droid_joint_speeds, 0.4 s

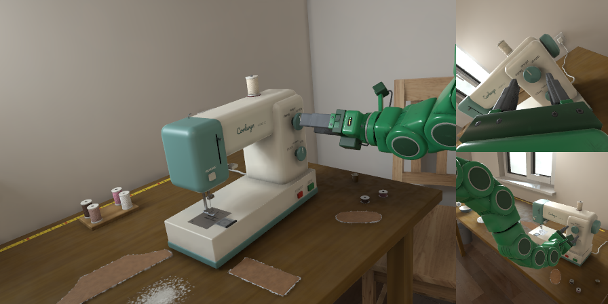R joints -28 16 -17 30 2 -28 -128, 664 528 953, 62 78 1, 68 -53 -50, 56. Camera -184 637 1192, 94 10 -32, 6 -99 -14

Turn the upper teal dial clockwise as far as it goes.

[0.07, 0.03, -0.02, -0.08, 0.00, 0.08, -0.02, 0.40]
